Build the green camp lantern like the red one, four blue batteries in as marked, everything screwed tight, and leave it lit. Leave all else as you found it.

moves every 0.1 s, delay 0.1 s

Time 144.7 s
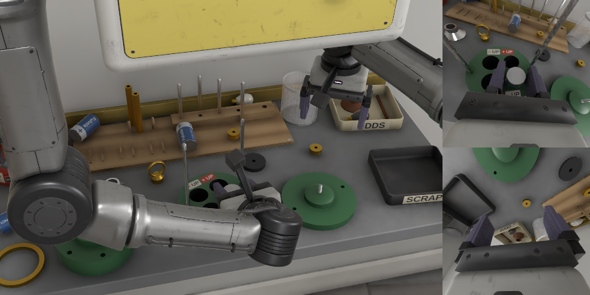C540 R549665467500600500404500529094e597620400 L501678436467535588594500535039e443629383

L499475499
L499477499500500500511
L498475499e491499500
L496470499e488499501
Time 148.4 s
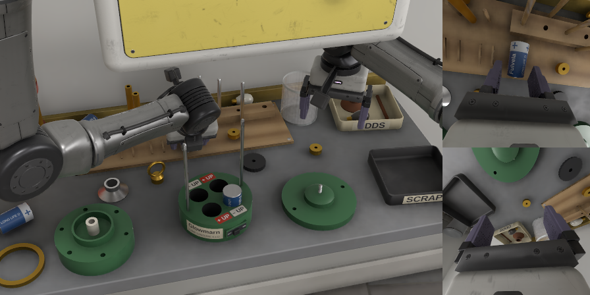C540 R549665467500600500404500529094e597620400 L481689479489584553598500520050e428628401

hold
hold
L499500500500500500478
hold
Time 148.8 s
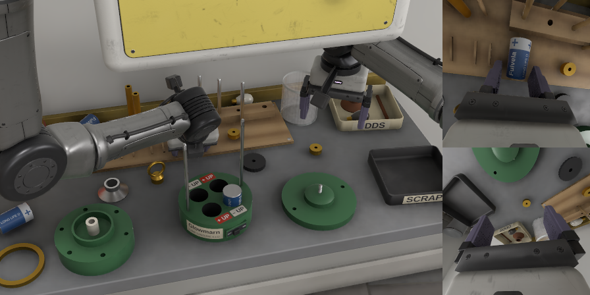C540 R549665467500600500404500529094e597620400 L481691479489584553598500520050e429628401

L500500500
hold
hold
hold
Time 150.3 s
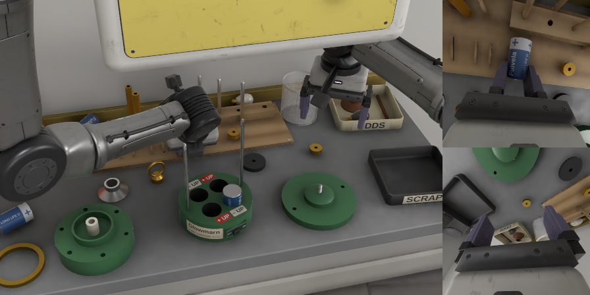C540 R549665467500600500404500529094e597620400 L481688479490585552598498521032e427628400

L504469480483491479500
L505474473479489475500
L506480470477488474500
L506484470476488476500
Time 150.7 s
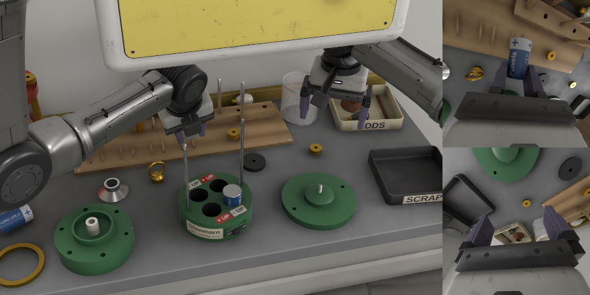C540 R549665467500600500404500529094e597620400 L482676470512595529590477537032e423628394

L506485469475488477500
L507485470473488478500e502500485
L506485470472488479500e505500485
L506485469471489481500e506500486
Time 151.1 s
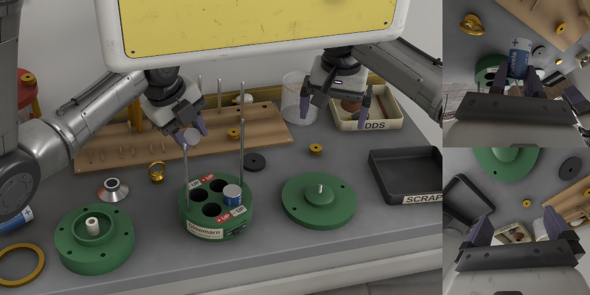C540 R549665467500600500404500529094e597620400 L485669457541591498572469562032e423627388

L506484468470490482500e507500485
L506485466470491483500e508500484
L505488465470492485500e508500482
L504501472474494488500e509500488
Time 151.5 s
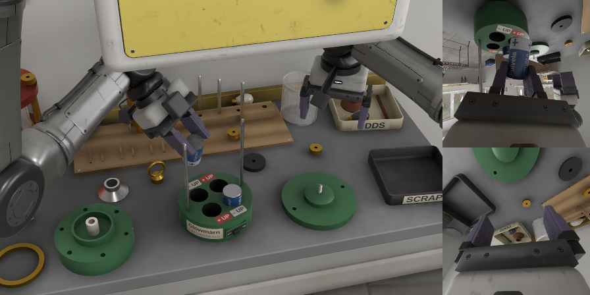C540 R549665467500600500404500529094e597620400 L487663443564570470555485582032e426627381

L503514483481496491500
L502519493489498495500
L500517498
L500509500
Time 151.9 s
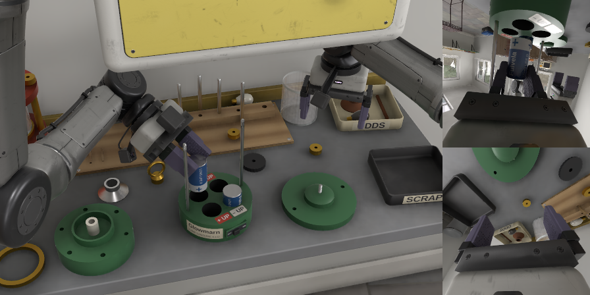C540 R549665467500600500404500529094e597620400 L488668436573554458550500587032e428627380

L500503500
hold
hold
L500503500
L500507500
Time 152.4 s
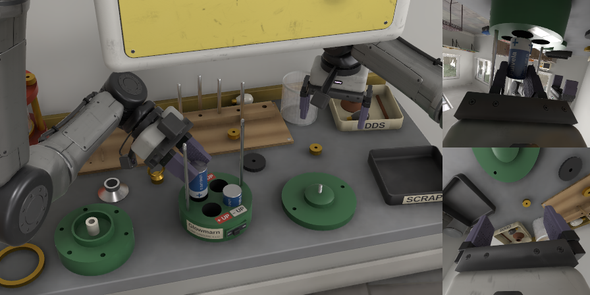C540 R549665467500600500404500529094e597620400 L488670436573554458550500587032e428627380

L501508501
L500507501
L500504500
hold
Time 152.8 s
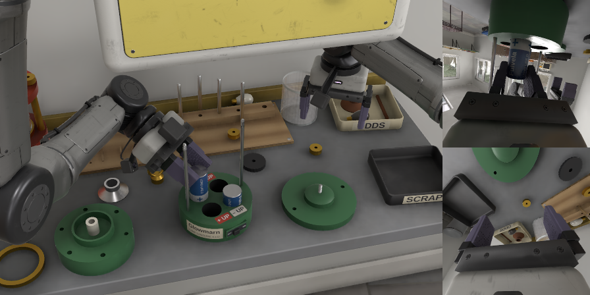C540 R549665467500600500404500529094e597620400 L488673437573554458550500587032e429628381

hold
hold
L500507500
L500514500
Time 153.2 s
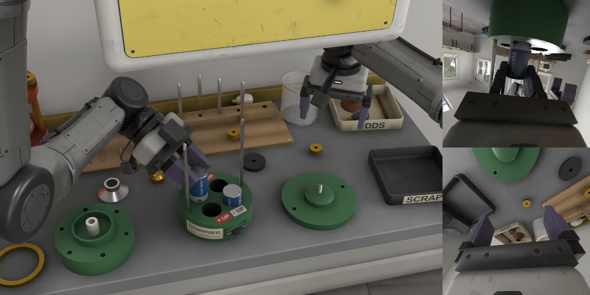C540 R549665467500600500404500529094e597620400 L488674436573554458550500587032e429628381

L500517500
L500516501
L500510501
hold
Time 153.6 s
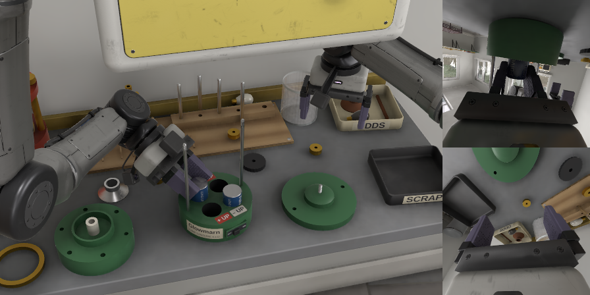C540 R549665467500600500404500529094e597620400 L488680437573554458550500587032e430628383

hold
hold
L500500500500500500510
L500500500500500500507
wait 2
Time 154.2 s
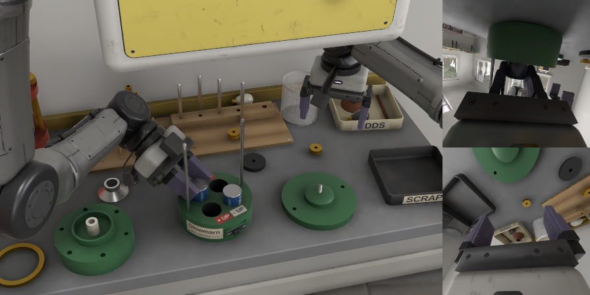C540 R549665467500600500404500529094e597620400 L488680437573554458550500587041e430628383

hold
hold
hold
hold
L490492505
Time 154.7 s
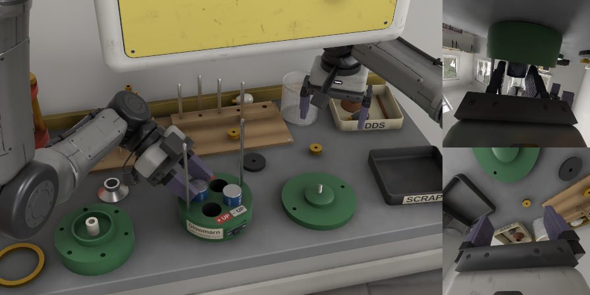C540 R549665467500600500404500529094e597620400 L488680437573554458550500587039e430628383

L479485511500500502511
L467481513500502512500e482497506
L462481510500504523500e478496508
L461483505499505530500e468494513
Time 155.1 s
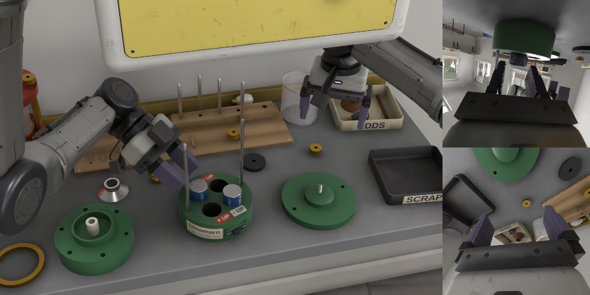C540 R549665467500600500404500529094e597619400 L478674441565562457551506586045e422627385

L460487501499504533500e456489520
L459489498498502535500e451484526
L459491496498500535500e454481529
L460493495498498535500e459480530
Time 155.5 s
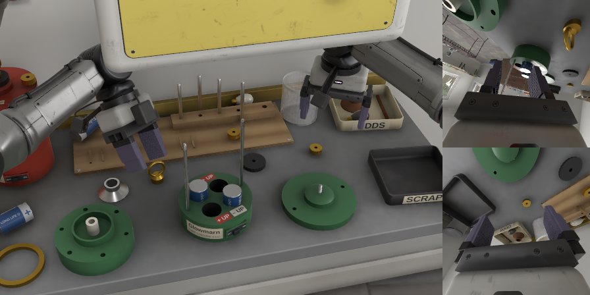C540 R549665467500600500404500529094e597620400 L461669441526585454545532583050e403621395

L459494494498496535500e465479530
L457495494499492535500e468478530
L456496494502489535500e470476529
L454498493504486536500e472475526
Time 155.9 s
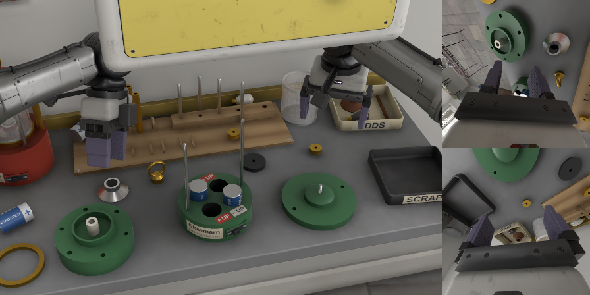C540 R549665467500600500404500529094e597620400 L443666439484587453517549586050e389611407

L452500492507483536500e475474523
L450504492511479534500e476474518
L449509492514476532500e478475514
L451520493517474529500e484482508
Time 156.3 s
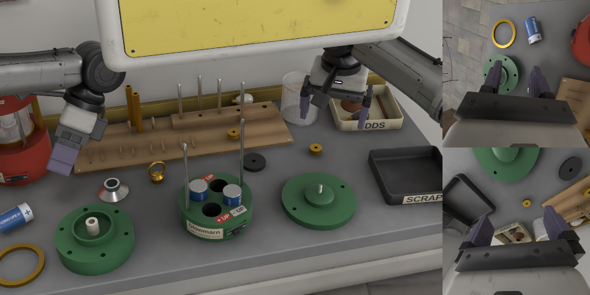C540 R549665467500600500404500529094e597619400 L422667435454577455470534589050e379600415

L457531494518474525500e493494498
L474534496513482516500e503505495
L490530498506492507500
L500518501503498502500
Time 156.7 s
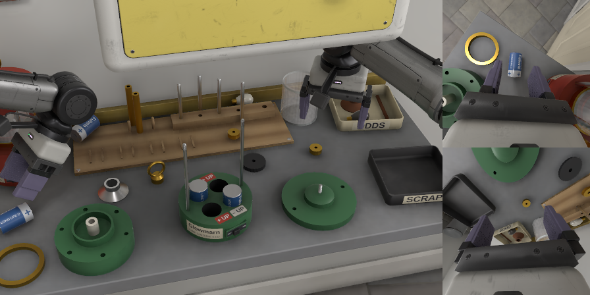C540 R549665467500600500404500529094e597620400 L407679433445571455438502578050e379601415

L501507501
hold
hold
L501510499
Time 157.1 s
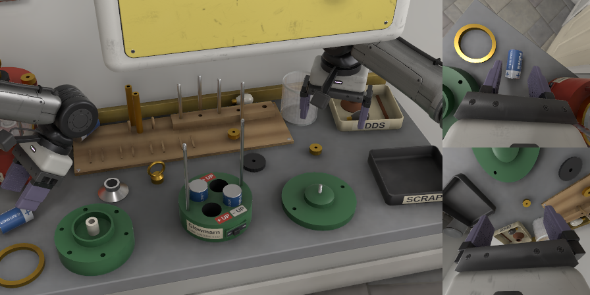C540 R549665467500600500404500529094e597620400 L407683434445571456437499578050e380601415

L501521498
L501524498499499499500
L500520500
L499512501500500500500
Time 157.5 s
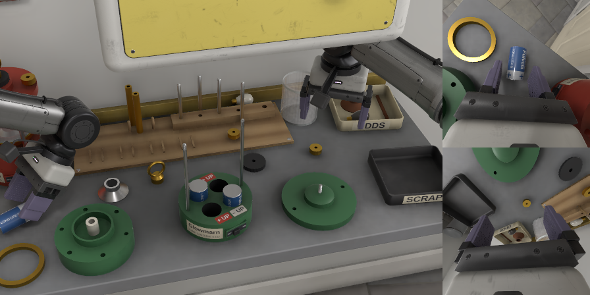C540 R549665467500600500404500529094e597620400 L407690433446571455437501577050e384605415

hold
hold
L500499500500500500477
hold
hold
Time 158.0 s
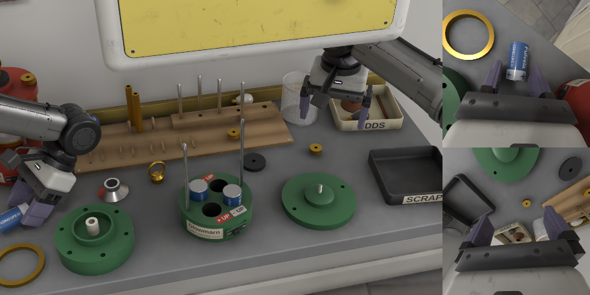C540 R549665467500600500404500529094e597620400 L407692433445571455437501578050e385606416

hold
hold
hold
hold
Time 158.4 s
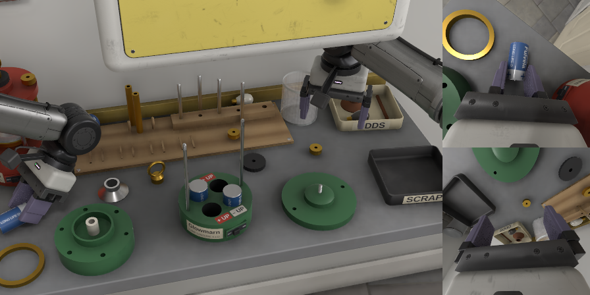C540 R549665467500600500404500529094e597620400 L407692433445571455437501578032e385606416

hold
L500500500500500500493
L500500500500500500504
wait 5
L500488500499501499500
L504474501497503497500
L517463503490510490500
L533460504483518482500
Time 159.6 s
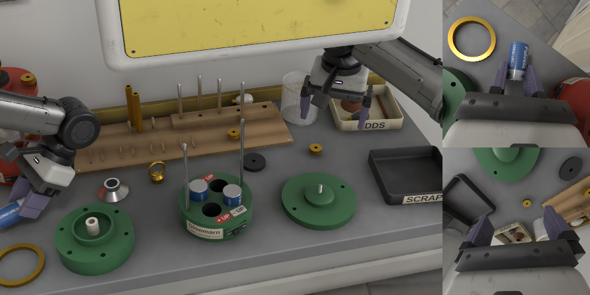C540 R549665467500600500404500529094e597620400 L409685433446571455440505580032e381602416

L546465505479523476500
L551473506477526473500e510495536
L552480506477527472500e515491548
L550483507478527472500e519490547
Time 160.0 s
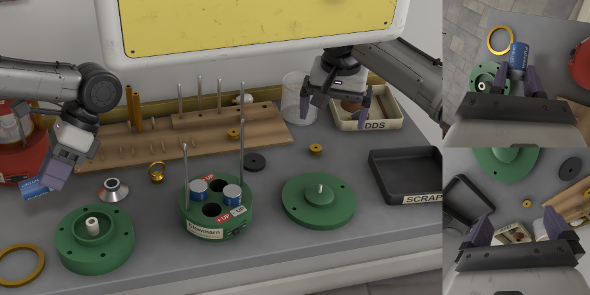C540 R549665466500600500404500529094e597620400 L428672435455574450479546586032e384600429

L549486505479526471500e522494540
L548489505480526470500
L547490505481527469500
L548490505483527469500
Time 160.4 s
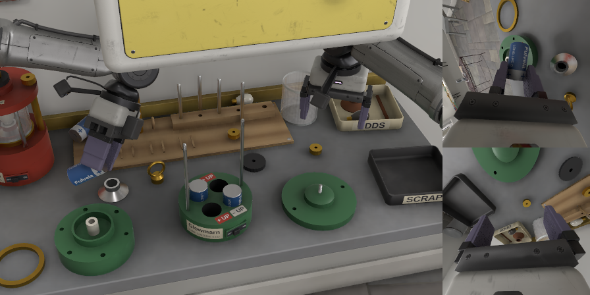C540 R549665467500600500404500529094e597620400 L448666437466574442536567565032e394599443

L549491506484527469500
L550491506485527468500
L552491506486526467500
L554492506487526466500
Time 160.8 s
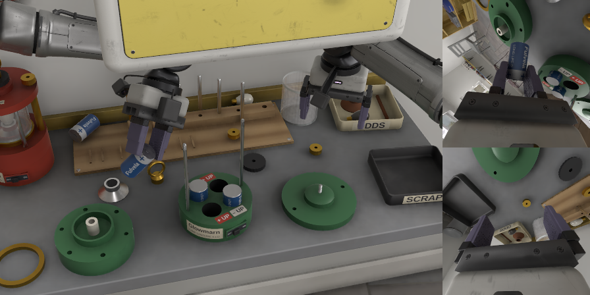C540 R549665467500600500404500529094e597620400 L469662439476573436583550526032e408602450

L558496507489525467500
L557502507491523469500
L540515504493516477500
L519526502496509487500
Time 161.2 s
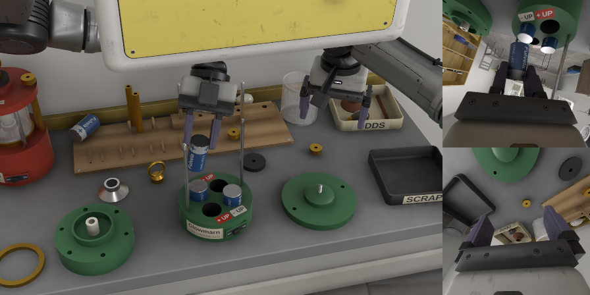C540 R549665467500600500404500529094e597620400 L493662442486571431599508488032e425606453

L504526500499504495500
L501519500
L500510500
hold
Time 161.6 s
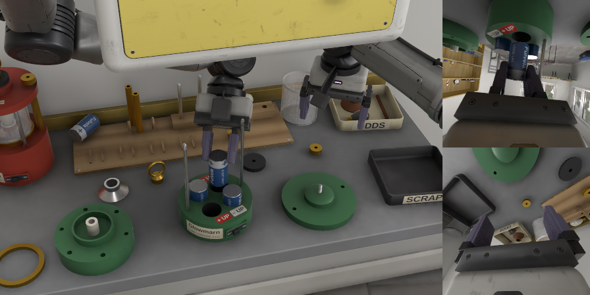C540 R549665467500600500404500529094e597620400 L496671442487570430598500483032e429608451

hold
hold
L500503501
L500507501
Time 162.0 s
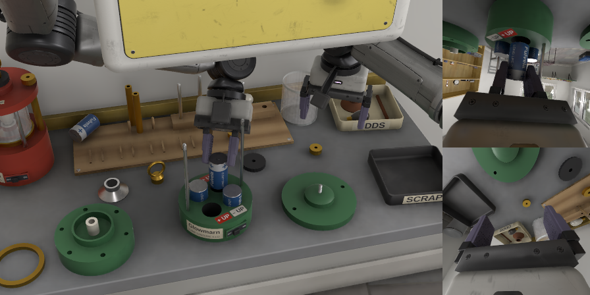C540 R549665467500600500404500529094e597620400 L496672442487571430599500483032e429608451

L500508500
L500507500
hold
hold
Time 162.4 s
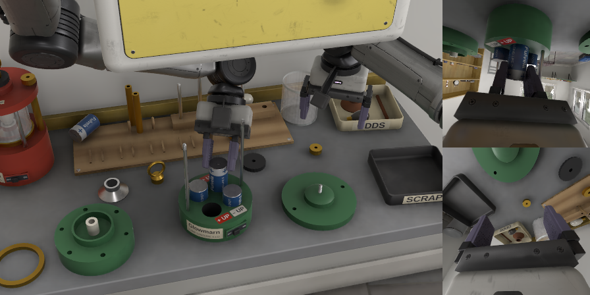C540 R549665467500600500404500529094e597620400 L496675442488570430599500483032e431609451

L500500500
hold
L500501500
L500506500
L500512500
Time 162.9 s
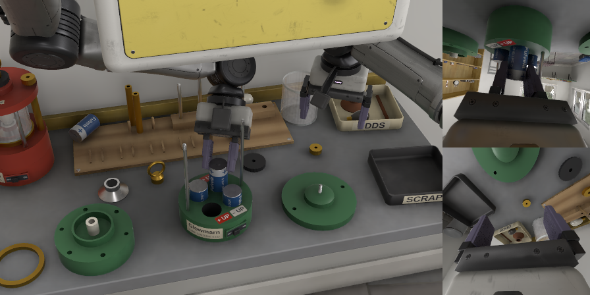C540 R549665467500600500404500529094e597620400 L496676442487571430599501483032e431610450

L500515500
L500513500
L500508500
hold
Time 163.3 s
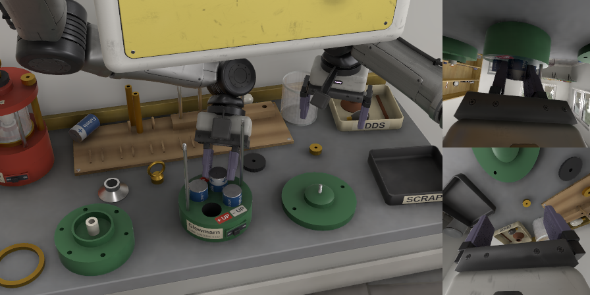C540 R549665467500600500404500529094e597620400 L496681442488571430599501483032e433611449

hold
hold
L500500500500500500510
L500500500500500500507
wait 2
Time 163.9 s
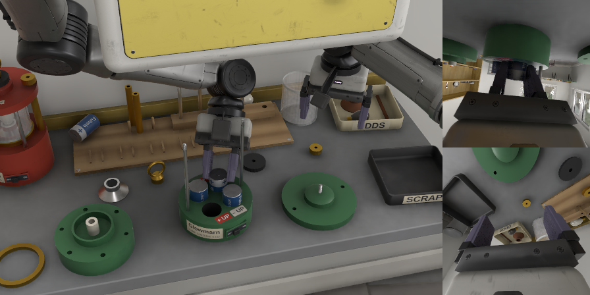C540 R549665467500600500404500529094e597620400 L496681442488571430599501483041e434611449

hold
hold
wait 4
R500498500 L500498500e500496502
R500491500e500491500 L500491500e500489502
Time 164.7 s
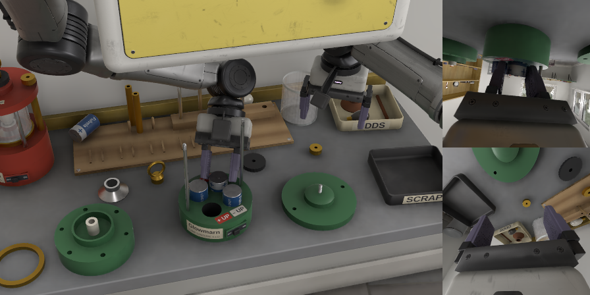C540 R549665467500600500404500529094e597619400 L496681442488571430599500483039e434610449

R500482500e500483500 L500483500e500482501
R500476500e500479500 L500477500e499478501
R500475500e501478501 L500474500e498477501
R500476500e501479501 L500475501e498478500
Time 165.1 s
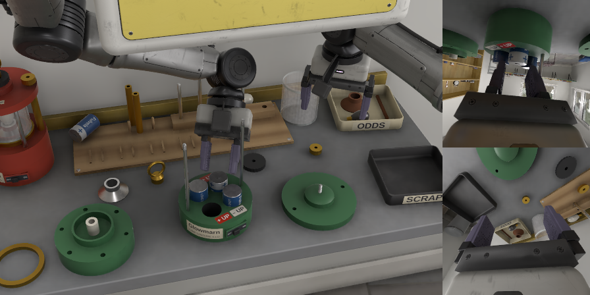C540 R549657467500600500404500529094e597611400 L496673442487571430599500483039e433602450

R500480500e500479500 L500480501e501480499
R500488500e499482499 L500489500e503483498
R500497500
hold
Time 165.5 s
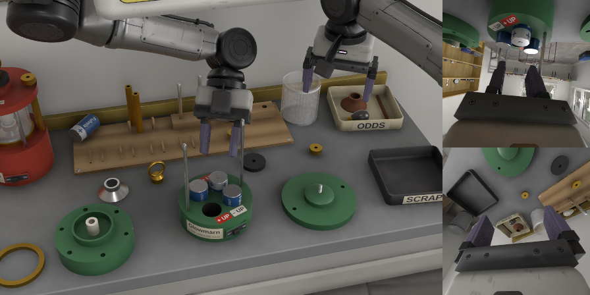C540 R549650467500600500404500529094e597604400 L496666443487571430599501483039e434595450

hold
hold
hold
L502492512
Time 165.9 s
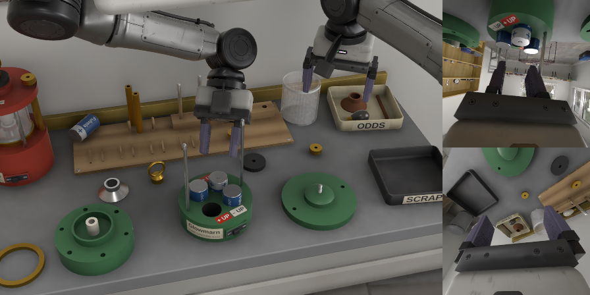C540 R549650467500600500404500529094e597605400 L496666443487571430599501483039e434595450

L503485524500498501511
L500482533502491509500
L493485533504481519500
L483491527506473526500
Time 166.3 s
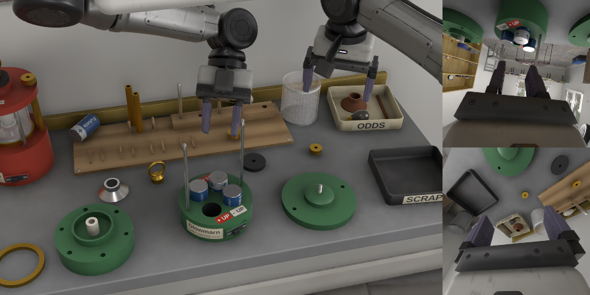C540 R549650467500600500404500529094e597605400 L496660454488571431599514497039e435591455

L474498522507469530500
L469502516508467532500
L470503513509466532500e478494501
L470504512510466531500
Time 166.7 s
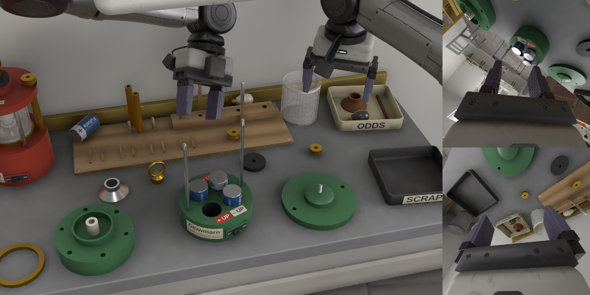C540 R549650467500600500404500529094e597605400 L484660462487574434573552544050e427589456

L469504511510466530500
L469504511511466529500
L469505511513466528500
L468505511515465526500
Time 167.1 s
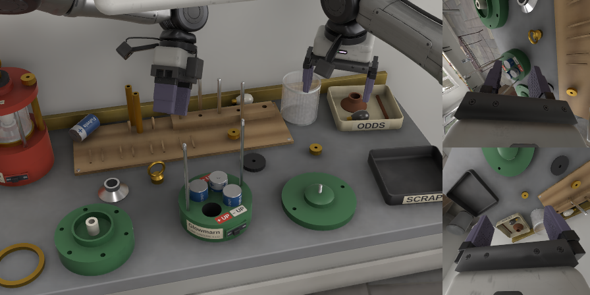C540 R549650467500600500404500529094e597605400 L471661467487579440517561577050e417588454

L466505511516465525500
L464506512517465523500
L463507513519466521500e471493489
L460507514522467517500
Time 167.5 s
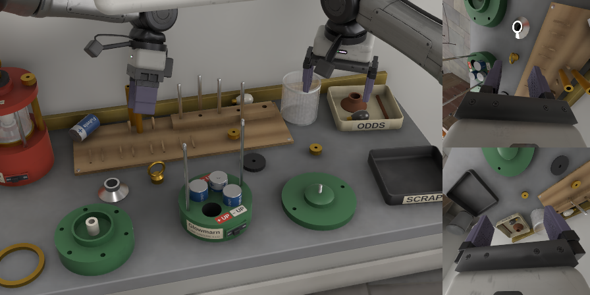C540 R549650467500600500404500529094e597605400 L456664472485588455457535583050e405586449

L456508517525468514500
L451509519527471510500
L449512520529476507500
L448519521529482504500
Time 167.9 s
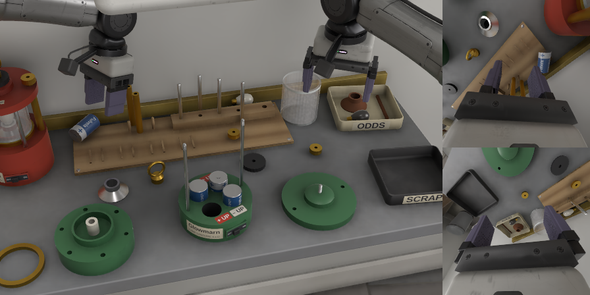C540 R549650467500600500404500529094e597605400 L435668481484598486422496563050e390583439

L451527520527488502500
L469531514519494501500
L488529506510499501500
L500519502
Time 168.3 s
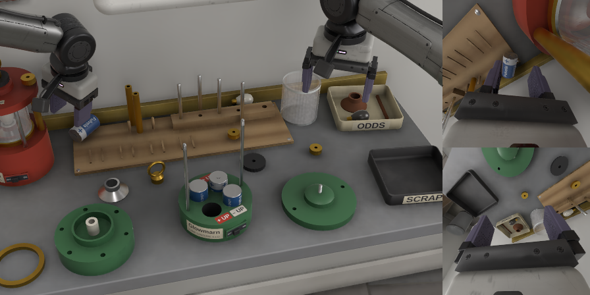C540 R549650467500600500404500529094e597605400 L421680487482598512416479550050e387586432

L501507500
L500501500500500500500
hold
hold
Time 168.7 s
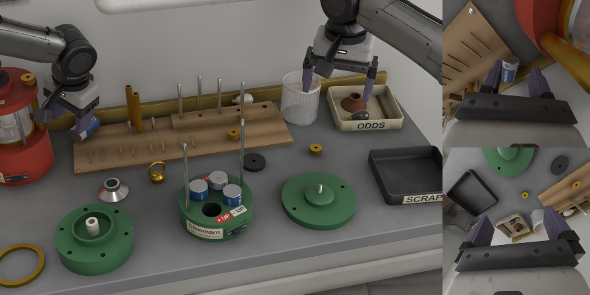C540 R549650467500600500404500529094e597605400 L422682487482598513416478550050e388587431

hold
L501511499
L501522499e512508504
L501525499e515509504
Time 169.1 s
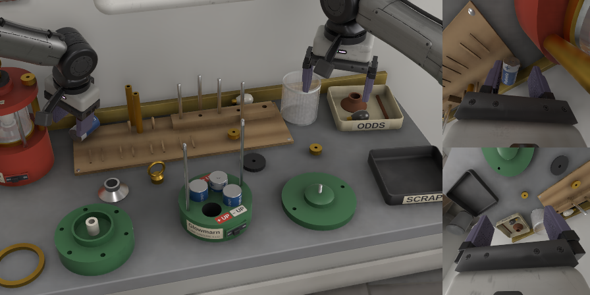C540 R549650467500600500404500529094e597605400 L422686486482598512416478550050e391588432

L500520500e514508503
L500512500
hold
hold
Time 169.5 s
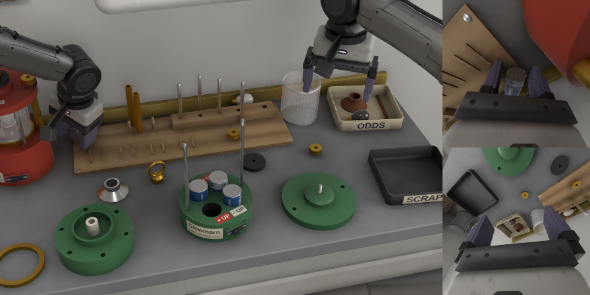C540 R549650467500600500404500529094e597604400 L422692486482598513416478550050e395591433

L499500500500500500478
hold
hold
hold
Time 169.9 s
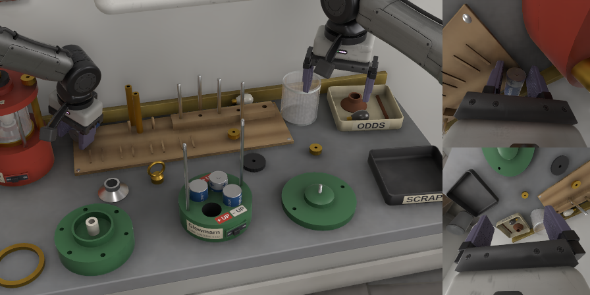C540 R549650467500600500404500529094e597604400 L422692487482598513416478550035e395591433

hold
L500500500500500500492
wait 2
L500491500500500500504
L500482500
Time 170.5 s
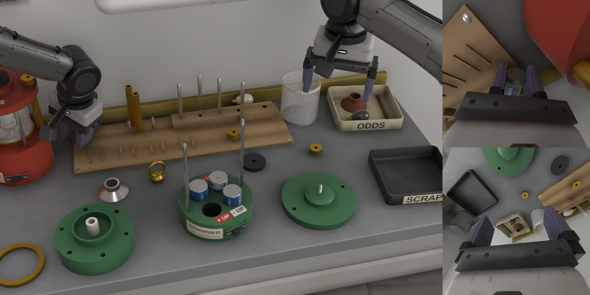C540 R549650467500600500404500529094e597604400 L422691486482598513416478550032e394590433

L500478501502500499500
L502477503505501498500
L505469504509502497500
L507459505512503497500
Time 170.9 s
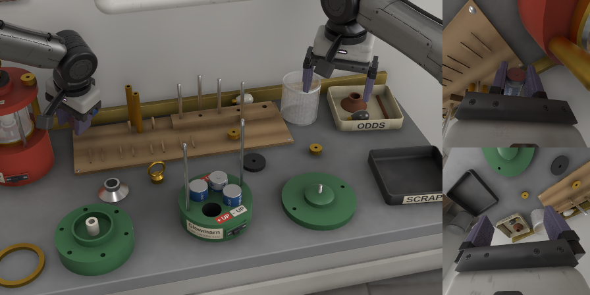C540 R549650467500600500404500529094e597604400 L423680487485597520416477549032e386586430

L511449505515505496500e472481486
L516442505518507495500
L521440503520509496500
L524440500521511497500
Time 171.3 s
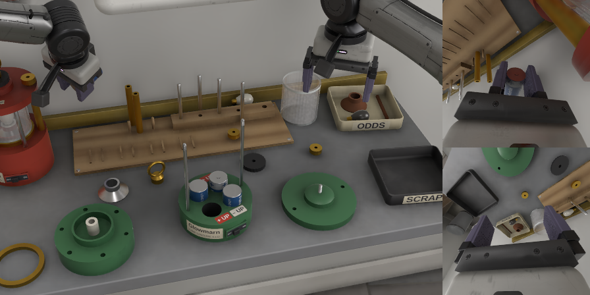C540 R549650467500600500404500529094e597605400 L429656489494590544419469551032e375579423

L527441498522513499500
L529442496523515501500e489492487
L532445491523516504500e494496491
L535447487523516507500e499501493
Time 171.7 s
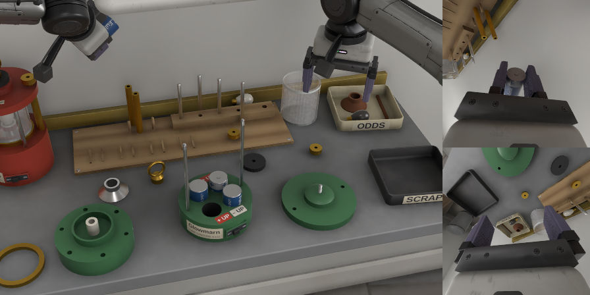C540 R549650467500600500404500529094e597605400 L441632487505571570431451554032e370575417

L539451482523517511500
L542456478523518515500
L545463473522517519500
L547471469522516523500e523524506
